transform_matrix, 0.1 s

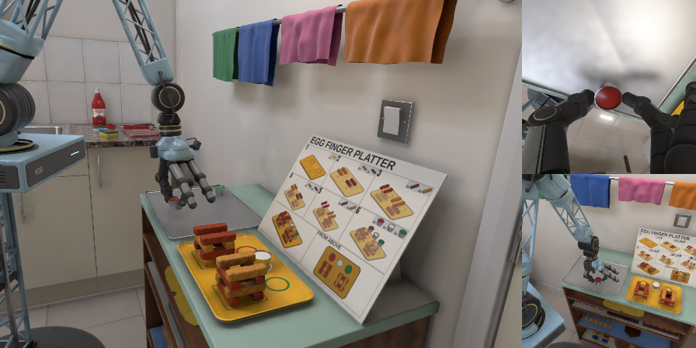R 497 32 924, 8 -7 -99, 71 -70 11, 42, tips 0 -35 176, 30 119 162, 0 31 178, -30 117 164. Camera 673 -961 1277, 6 96 -27, 100 -5 5
matrix: 0.705 0.705 0.080 0.497 0.710 -0.701 -0.069 0.032 0.008 0.106 -0.994 0.924; gripper: 0.042; thumb: 0.000 -0.035 0.176; index: 0.030 0.119 0.162; middle: 0.000 0.031 0.178; ring: -0.030 0.117 0.164

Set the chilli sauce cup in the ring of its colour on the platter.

matrix: 0.705 0.705 0.078 0.524 0.709 -0.702 -0.069 0.018 0.006 0.104 -0.995 0.934; gripper: 0.038; thumb: 0.000 -0.034 0.176; index: 0.030 0.118 0.163; middle: 0.000 0.029 0.177; ring: -0.030 0.117 0.163
